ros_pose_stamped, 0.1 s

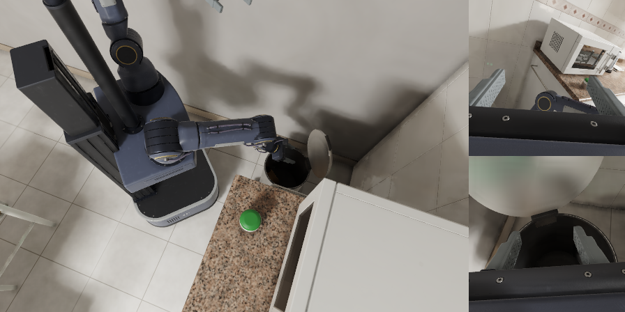R 604 -255 472, 70 -37 -62, -47 -88 0, 70. L 411 42 1172, 25 -97 -7, -93 -26 27, 110. Camera 85 -652 1782, 18 36 -92, 91 -42 1
right_pose: {position: {x: 0.6037, y: -0.2552, z: 0.4716}, orientation: {x: 0.872, y: -0.217, z: 0.425, w: 0.106}}
right_gripper: {position: 0.0695}
left_pose: {position: {x: 0.4106, y: 0.0419, z: 1.1724}, orientation: {x: 0.634, y: -0.365, z: 0.476, w: 0.489}}
left_gripper: {position: 0.1100}

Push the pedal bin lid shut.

right_pose: {position: {x: 0.6038, y: -0.2553, z: 0.4756}, orientation: {x: 0.872, y: -0.217, z: 0.425, w: 0.106}}
left_pose: {position: {x: 0.4106, y: 0.0420, z: 1.1724}, orientation: {x: 0.634, y: -0.365, z: 0.476, w: 0.489}}
